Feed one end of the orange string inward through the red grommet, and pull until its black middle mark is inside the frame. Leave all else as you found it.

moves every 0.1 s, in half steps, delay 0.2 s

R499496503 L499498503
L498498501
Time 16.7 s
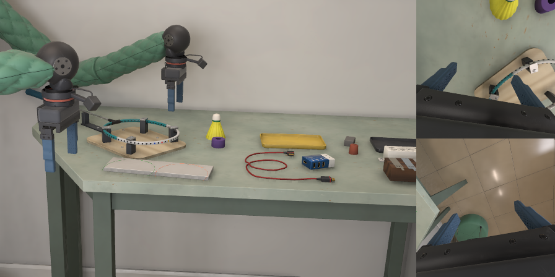C518 R424616556500600500483500402110e307572506 L478626718500600500483500402110e376614779

R501496506502502499500
R502498513505504497500
R506498522509506496500
R510498529512508497500e515508508
R515498535517512494500e518506509 L497498504
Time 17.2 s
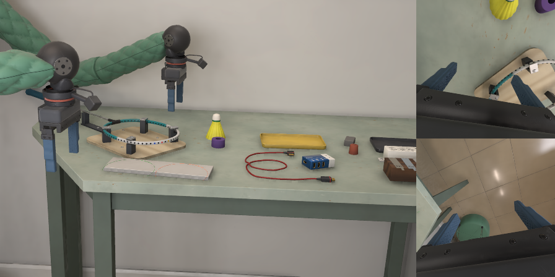C518 R424616557501600503481503402110e307573507 L478626718500600500483500402110e376614779

R518496540522516494500e514510511
R521496548523518493500e515514513
R525492555528520493500e518516514
R527488560533524495500e516516514
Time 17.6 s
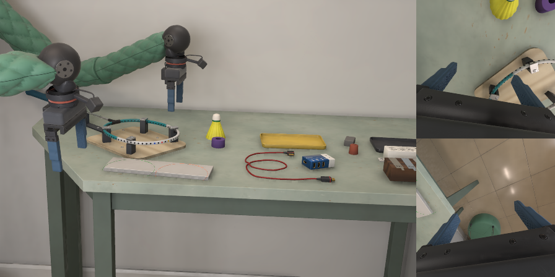C518 R428616565506599516472517406110e308574508 L478626718500600500483500402110e376614779

R530482566538528495500e516516514
R534476570542530495500e517518516
R538470573546534498500e517522516
R539462570549536500500e518522518
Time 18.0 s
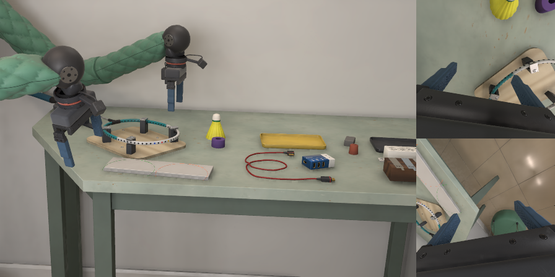C518 R435614578514591538456540420110e310576509 L478626718500600500483500402110e375614779

R543456570553540503500e516522519
R547446568559542507500e519522520
R551434568565542510500e522524523
R557426566568540511500e527528527
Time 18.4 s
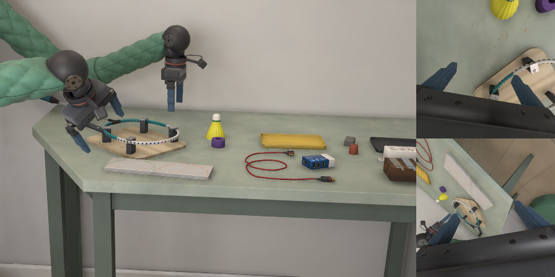C518 R444606593527573563437563455110e312579512 L478626718500600500483500402110e375614779

R564418558571542514500e530528530
R567414545576542519500e530528530
R569410531578542524500e531528532
R571412514580542528500e530530534
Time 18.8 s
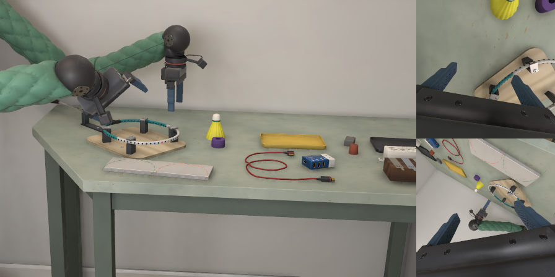C518 R457590605544539581424564511110e316583516 L478626718500600500483500402110e376614779

R572420498584540530500e531532536
R574428484587540533500e531532536
R576438469589540537500e533534540
R576456454588540539500e531532541
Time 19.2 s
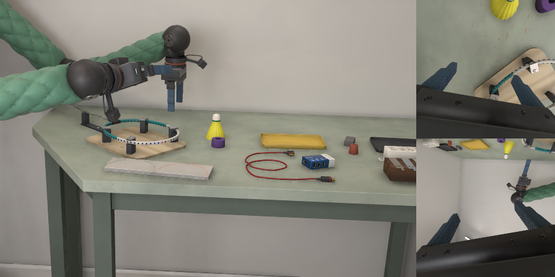C518 R473573607564502577425523562110e320587520 L478626718500600500483500402110e376614779

R574474446592540542500e530532543
R567494441592538542500
R562514436593536544500
R556536437592536546500
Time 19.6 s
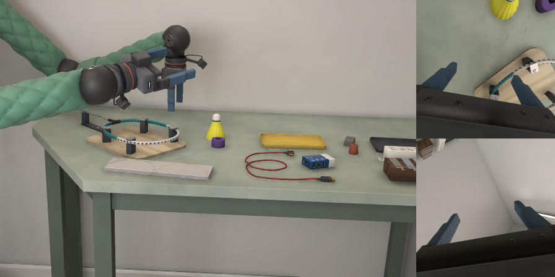C518 R489566596586482548449455573110e325592527 L478626718500600500483500402110e375614779

R547556441590536547500
R542566450583538546500 L498496501
R546560466568536544500e553516550
R551542486550528542500e568502553
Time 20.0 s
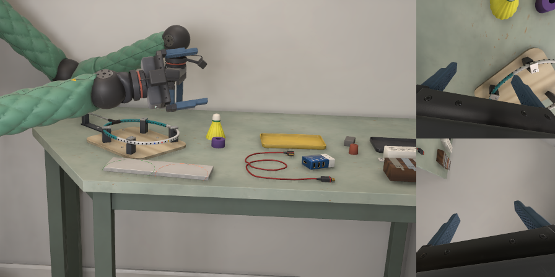C518 R501576583599493515489406533110e329596533 L478626718500600500483500402110e375614779

R548532508534520541500e574488551 L499498503
R540528523527516542500e576480550
R531530536526510545500e574478551
R523532547526504545500e571476550
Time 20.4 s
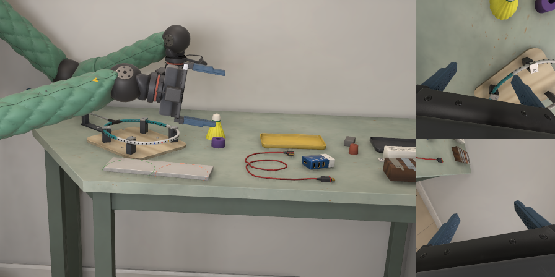C518 R512586581597522498522403498110e342595542 L478626718500600500483500402110e376614779

R516544550522502545500e567474550
R510562548518498547500
R506570548515494548500 L497496499
R498570546514492547500
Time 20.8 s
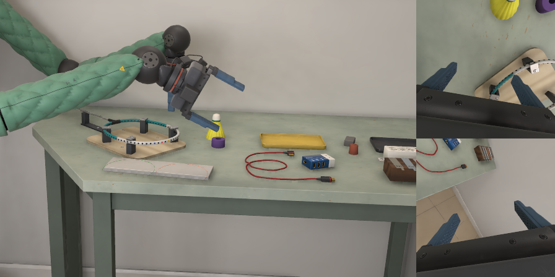C518 R517596590584553502553417480110e354590551 L478626719500600500483500402110e375614779

R491560549515492544500e555472549
R486550549513490540500e553468545
R482538549512490539500e551468544
R479530544513490536500e547472546
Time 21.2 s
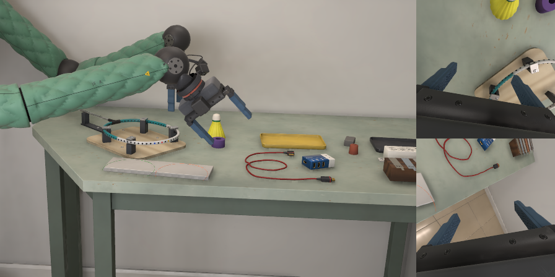C518 R517611601562578514578442476110e363585558 L478626718500600500483500402110e375614779

R477530540512492534500e543474546
R474532528510494533500e541474542
R469534524510496533500e538476541
R471530514509500531500e533476540
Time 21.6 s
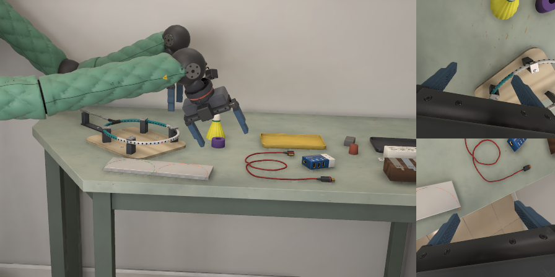C518 R513619610538589524592467478110e370580563 L478626719500600500483500402110e375614779

R472526511507500528500e530478539
R476518510507500523500e529480537
R479510508506500517500e527484533
R483506506504500513500e525486532
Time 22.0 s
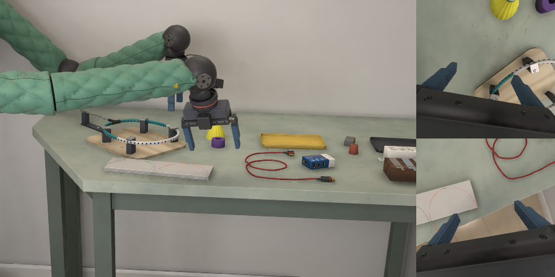C518 R507626614518594530597489477110e374577567 L478626719500600500483500402110e375614779

R486504503503500510500
R490502503502500508500
hold
hold
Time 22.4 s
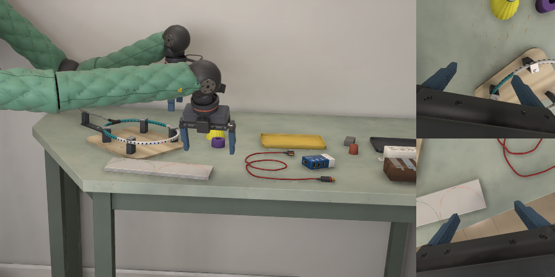C518 R505628615509594533597499477110e375575568 L478626719500600500483500402110e375614779

hold
hold
R496494500
R495492498
hold
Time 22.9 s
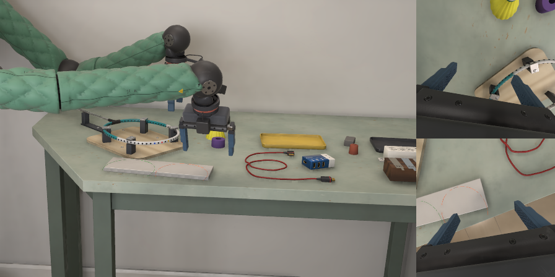C518 R504628615508594533597500477110e375575568 L478626719500600500483500402110e375614779

hold
hold
R496502500500500500460
R496510500500500500460
R497524499500500500460
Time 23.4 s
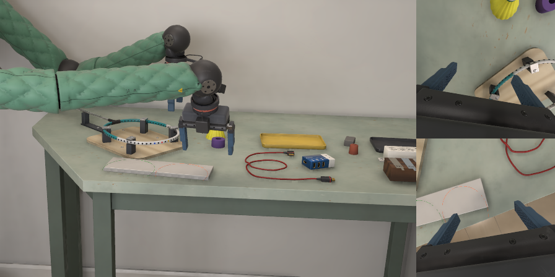C518 R504628615508594533597500477110e375575568 L478626719500600500483500402110e375614779

R497534499500500500460
R496540502500500500460
R497538499500500500460
R497528499502500499471
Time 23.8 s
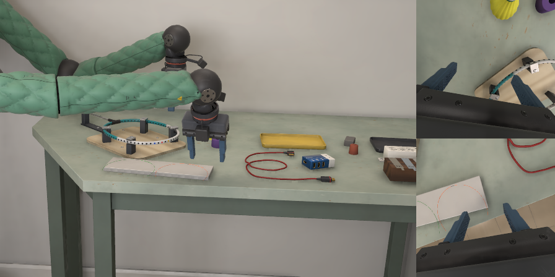C518 R504635615507594533597500477047e375578570 L478626719500600500483500402110e375614779

R497514499
R497504499
hold
hold
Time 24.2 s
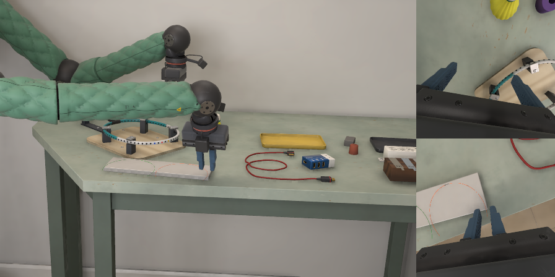C518 R504640615508594534597500477018e374580572 L478626719500600500483500402110e375614779

R497502499499500498497
R497506499499500498496
R496514500500502500500
R496518500500502500497
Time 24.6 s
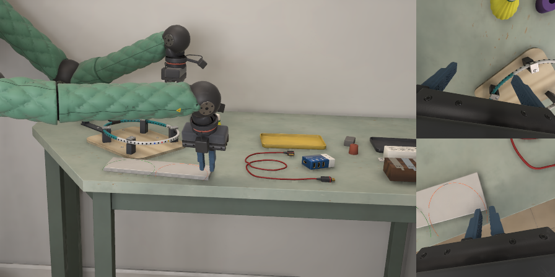C518 R504641615508594533597500477014e374580572 L478626719500600500483500402110e375614779

R497518499
R497510499
hold
hold
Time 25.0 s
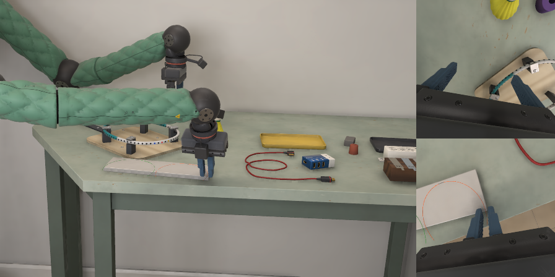C518 R504645615508594533597500476011e374581573 L478626719500600500483500402110e375614779

R497496499500500500497
hold
R497496499500500500497
hold
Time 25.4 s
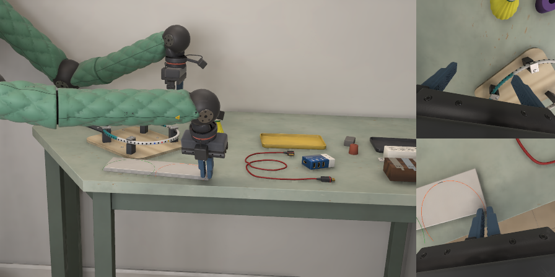C518 R504645615508594533597500476007e374582573 L478626719500600500483500402110e375614779

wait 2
R497488499
R497476499
R498458501500506500500e515480508
R497446504500514500500e511480499
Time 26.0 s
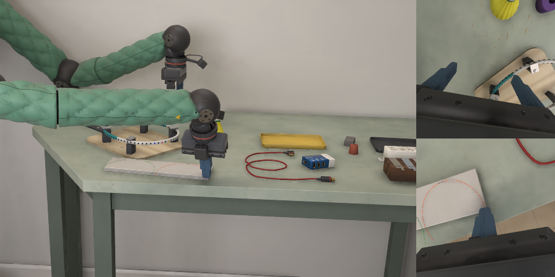C518 R504644615508594533597500476000e374581572 L478626719500600500483500402110e375614779

R495446509500532500500
R494454516500550500500
R493470521500568500500
R493484528502582499500
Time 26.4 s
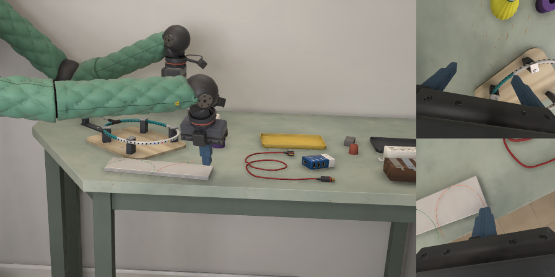C518 R504634617514594531592500460000e372580567 L478626719500600500483500402110e375614779

R494494534502590499500e489548537
R494496534500590500500e495548554
R491498545500594500500 L498498501
R488496548500592500500
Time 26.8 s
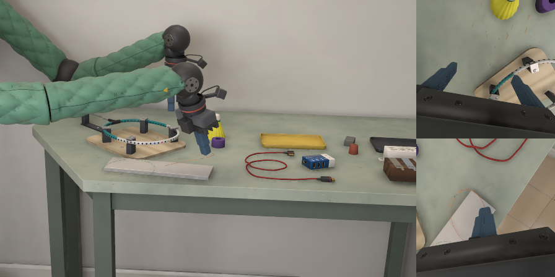C518 R503631623529594518552500414000e367589570 L478626719500600500483500402110e375614779

R480500554500582500500
R475498554500570500500
R468502553500550500500
R458506552500530500500 L498496496
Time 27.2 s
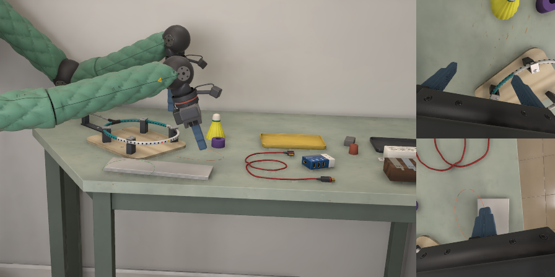C518 R500631633534594497491500400000e368596581 L478626719500600500483500402110e375614779

R451510546500514500500
R446512544
R446512535e486520507
R449510532e488516503
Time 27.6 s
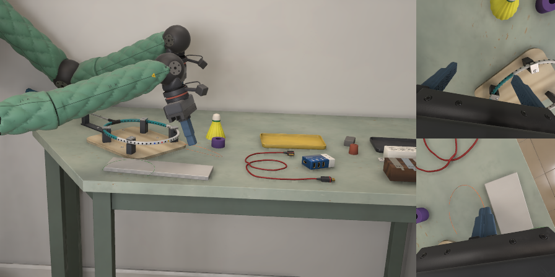C518 R491633644533594490471500404000e365602585 L478626719500600500483500402110e376614779

R460506526
R471502523
R479500517 L497496499
R486500511
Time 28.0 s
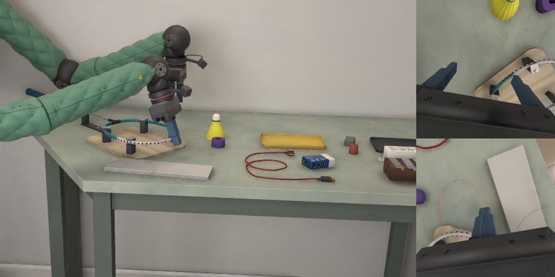C518 R482635651533594490471500404000e362606584 L478626719500600500483500402110e376614779

R492498506
hold
R497496499
hold
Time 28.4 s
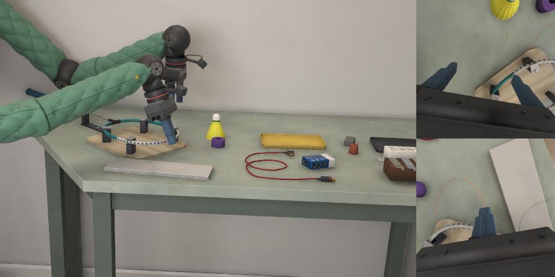C518 R480636653532594490471500404000e361607585 L478626719500600500483500402110e376614779

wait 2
R496496497500510500500
R493498495500522500500
R490498494500534500500
R490498494499544498500
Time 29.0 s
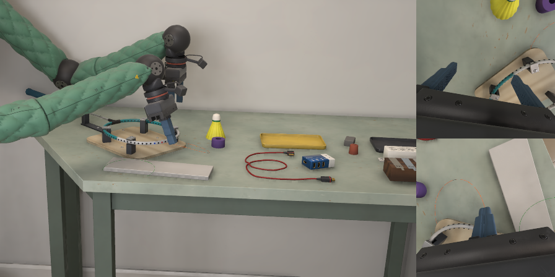C518 R479636653532594489466500406000e361607586 L478626719500600500483500402110e375614779

R488496495499548498500
R487498495500542500500
R489498496500528500500
R493498499500514500500
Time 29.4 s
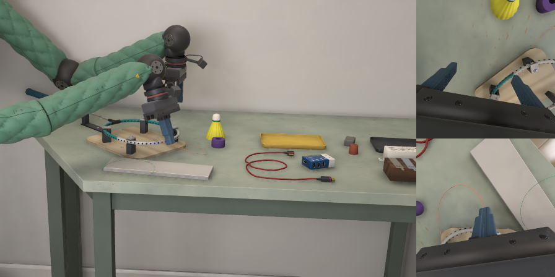C518 R478636652527594479439500421000e361610593 L478626719500600500483500402110e376614779

hold
hold
R498496501
R497496504
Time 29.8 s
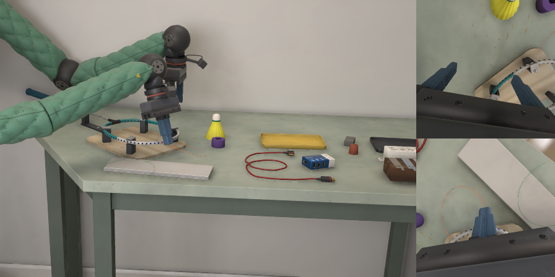C518 R477636652525594477431500427000e361610595 L478626719500600500483500402110e376614779

R495496504
R495496503
R494496501
R495498503
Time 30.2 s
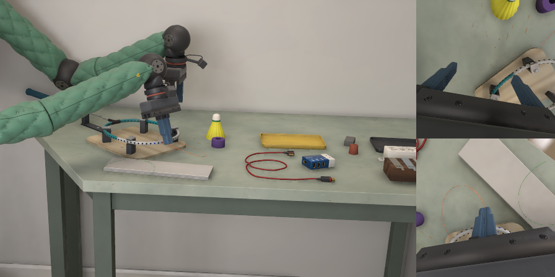C518 R476636653525594477431500427000e361611595 L478626719500600500483500402110e376614779

R495498503
R494496505
R490496507500504500500e509494509
R488498508500508500500
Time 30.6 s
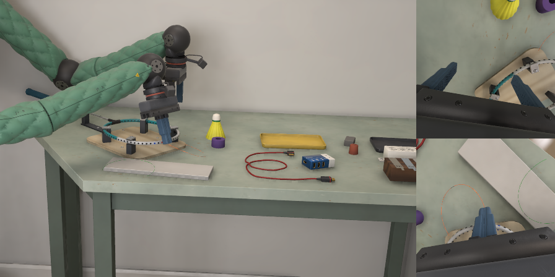C518 R475636654525594477431500427000e360611595 L478626719500600500483500402110e376614779

R488498508500512500500
R488498508500512500500
R491496504500508500500
hold
